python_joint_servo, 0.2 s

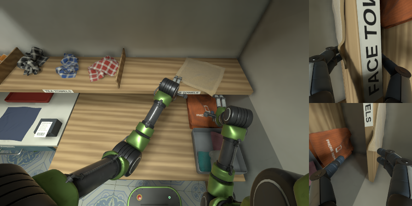R joints 16 -6 134 4 -106 -9, 528 -319 353, 88 -8 -46, 46 -4 89, 79, tips 0 -48 146, 12 47 147, -12 48 147. L joints -33 26 86 -4 -88 8, 684 -135 329, 83 -36 -43, -40 18 -90, 80, tips 0 49 146, 12 -48 147, -12 -48 147. Torso joints 773. Base. Head 0 54. Camera 104 -2 968, 58 0 -81, 0 -100 0
right.servo_j([0.281, -0.099, 2.335, 0.074, -1.844, -0.153])
right.gripper.move(0.079)
right.move_thumb(0.000, -0.048, 0.146)
right.move_index(0.012, 0.047, 0.147)
right.move_middle(-0.012, 0.048, 0.147)
left.servo_j([-0.571, 0.458, 1.502, -0.067, -1.541, 0.147])
left.gripper.move(0.080)
left.move_thumb(0.000, 0.049, 0.146)
left.move_index(0.012, -0.048, 0.147)
left.move_middle(-0.012, -0.048, 0.147)
torso.move(0.773)
base.move(0.000, 0.000, 0.000)
head.move(-0.001, 0.951)

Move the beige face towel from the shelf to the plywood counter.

right.servo_j([0.207, -0.008, 2.241, 0.026, -1.833, -0.054])
right.move_thumb(0.000, -0.049, 0.146)
left.servo_j([-0.569, 0.460, 1.484, -0.063, -1.547, 0.149])
left.gripper.move(0.065)
left.move_index(0.012, -0.031, 0.146)
left.move_middle(-0.012, -0.028, 0.146)
head.move(0.000, 0.951)
